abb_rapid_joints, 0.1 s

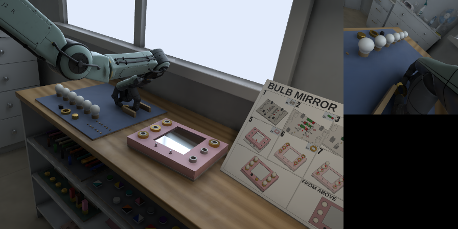R joints 1 39 49 38 -96 -100, 665 107 5, 0 2 -100, -17 99 2, 14, tips 22 32 128, 24 79 130, 8 52 81, -13 48 72. Torso joints 594. Base. Camera -21 -716 498, 69 58 -43, 67 -74 9
MoveAbsJ [1.5,39.3,49.1,37.6,-95.6,-99.8], vmax, fine, tool0;
g_MoveTo 14.4;
Set_thumb [22.3,32.1,128.3];
Set_index [23.9,79.4,129.8];
Set_middle [8.0,51.8,81.4];
Set_ring [-13.5,48.5,72.5];
Set_torso [594.4];
Set_base [0.0,0.0,0.0];

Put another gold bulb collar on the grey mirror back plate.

MoveAbsJ [1.4,39.4,48.7,37.7,-95.4,-99.8], vmax, fine, tool0;
g_MoveTo 0.0;
Set_thumb [23.2,38.5,126.0];
Set_index [24.8,71.4,127.7];
Set_middle [8.0,51.8,78.6];
Set_ring [-13.5,49.2,70.4];
